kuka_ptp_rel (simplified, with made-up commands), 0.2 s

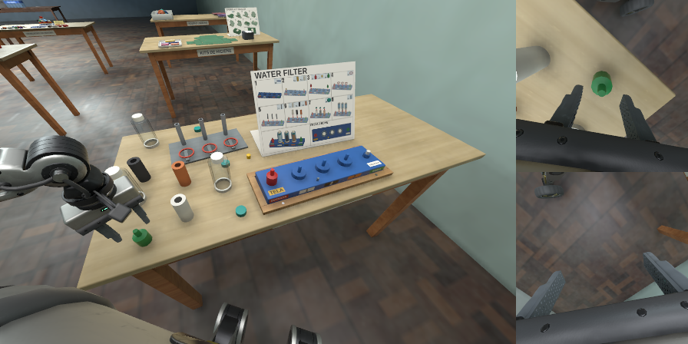R joints 138 90 -119 112 -83 107 -72, 330 -430 228, 1 0 -100, 100 9 1, 110. L joints 96 104 -111 140 -103 81 -82, 235 359 74, 0 0 -100, -87 49 0, 53. Torso joints 350. Base. Head 15 46. Camera 118 21 464, 67 18 -72, 26 -97 0

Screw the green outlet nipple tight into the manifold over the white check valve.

L: PTP_REL {A1 -3.49, A2 -2.08, A3 -3.88, A4 -1.86, A5 -4.79, A6 -5.77, A7 1.40}
